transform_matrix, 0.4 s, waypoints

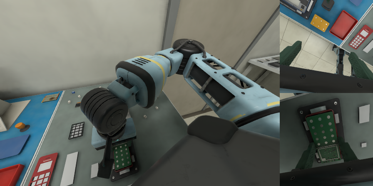R 349 -57 42, 0 0 -100, 32 95 0, 52. L 417 364 213, 0 0 -100, 0 -100 0, 110. Base. Head -35 43. Camera 214 -47 404, 60 -42 -68, -57 -82 0
right matrix: -0.948 0.317 -0.005 0.349 0.317 0.949 -0.001 -0.057 0.004 -0.003 -1.000 0.042; gripper: 0.052
left matrix: 1.000 0.001 0.000 0.417 0.001 -1.000 0.000 0.364 0.000 0.000 -1.000 0.213; gripper: 0.110
base: 0.000 0.000 0.000
head: -0.609 0.751

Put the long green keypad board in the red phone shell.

right matrix: -0.948 0.317 -0.005 0.349 0.317 0.948 -0.001 -0.058 0.004 -0.003 -1.000 0.041; gripper: 0.047
left matrix: 1.000 0.000 0.000 0.417 0.000 -1.000 0.000 0.365 0.000 0.000 -1.000 0.213
